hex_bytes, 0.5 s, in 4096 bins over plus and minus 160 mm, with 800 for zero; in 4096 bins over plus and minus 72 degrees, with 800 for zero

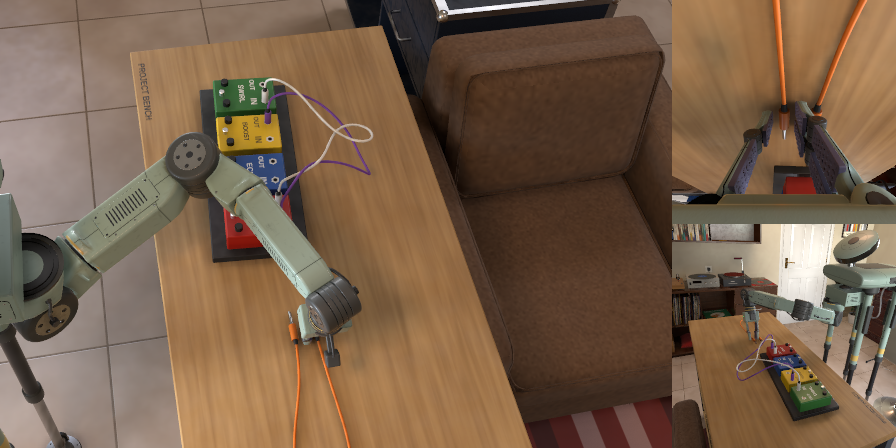R 59 1515 848, -7 94 34, -98 0 -21, 28. Base. Camera 1540, 5 81 58, 100 -6 0

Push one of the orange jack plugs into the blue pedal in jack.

800800800800800800FFF800800800
